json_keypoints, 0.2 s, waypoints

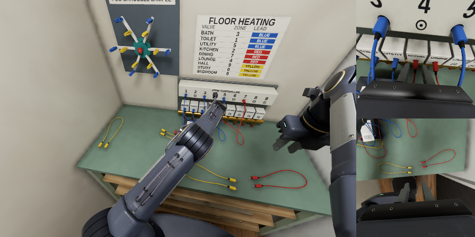R 346 -260 363, 15 0 -99, -1 -100 0, 32. L 750 -82 132, 71 0 -70, 0 -100 1, 32. Base. Camera 55 14 708, 72 13 -69, 18 -98 0
{"right": {"points": [327.9, -259.8, 481.4, 346.1, -233.5, 362.8, 345.6, -285.8, 362.6]}, "left": {"points": [664.3, -82.0, 216.2, 749.7, -108.7, 132.0, 749.6, -56.3, 131.6]}, "base": [0.0, 0.0, 0.000]}

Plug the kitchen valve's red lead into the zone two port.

{"right": {"points": [327.1, -259.7, 481.5, 345.4, -233.5, 362.9, 345.0, -285.9, 362.9]}, "left": {"points": [630.0, -81.6, 249.7, 715.3, -108.0, 165.3, 715.0, -55.1, 165.0]}, "base": [0.1, 0.0, 0.000]}
